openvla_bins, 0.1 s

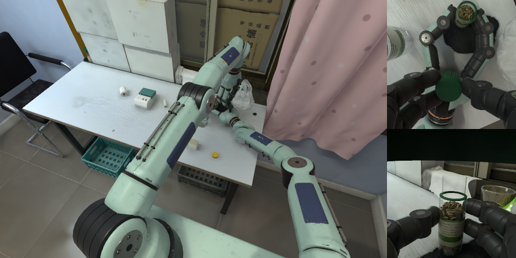R 135 -160 1147, -45 -66 60, 89 -35 28, 25, tips 0 -24 176, 15 24 178, -15 24 179. L 180 -152 1018, 0 62 78, 72 -54 43, 22, tips 0 22 175, 15 -23 177, -15 -23 177. Camera 853, 0 -62 -78

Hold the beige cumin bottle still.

128 128 128 128 128 128 18 128 128 128 128 128 128 128 128 128 128 128 128 128 128 128 13 128 128 128 128 128 128 128 128 128
